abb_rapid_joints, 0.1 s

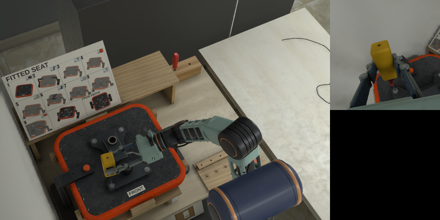R joints -23 14 -11 133 99 63 35, 410 335 433, 17 92 -34, 98 -19 0, 41. Torso joints 410. Base. Camera -265 526 1865, 46 -27 -84, -47 -88 3
MoveAbsJ [-23.3,14.4,-11.1,133.1,99.5,63.0,35.4], vmax, fine, tool0;
g_MoveTo 41.2;
Set_torso [409.9];
Set_base [0.0,0.0,0.0];

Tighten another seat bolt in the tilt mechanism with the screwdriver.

MoveAbsJ [-25.9,15.4,-13.9,133.4,100.3,64.0,34.4], vmax, fine, tool0;
g_MoveTo 27.9;
